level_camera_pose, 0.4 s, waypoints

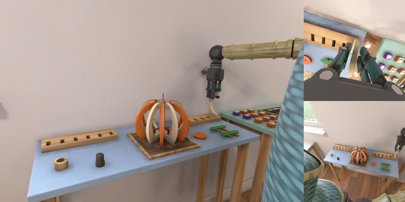R 356 208 1033, 1 100 -1, 89 0 46, 28. Camera 348, 1 24 97, 100 -3 0
R589552508501600499589500546028

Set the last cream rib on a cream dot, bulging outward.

R589552508501600499589500546000
